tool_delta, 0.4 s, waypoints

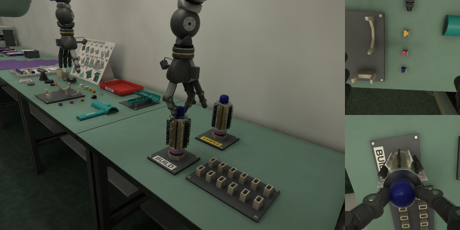R 32 233 623, 0 100 0, 73 0 68, 26, tips 0 -23 145, 23 86 142, 0 21 147, -23 87 141. L -489 221 1118, 0 100 0, 71 0 -70, 126, tips 0 76 145, 23 -74 147, 0 -74 147, -23 -74 147. Base. Camera 404, 2 38 93, 100 -4 0

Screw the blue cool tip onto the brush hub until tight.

R500499500501500491503t500498500i500501500m500501500r500500500 L500500500500500500500 B500500500
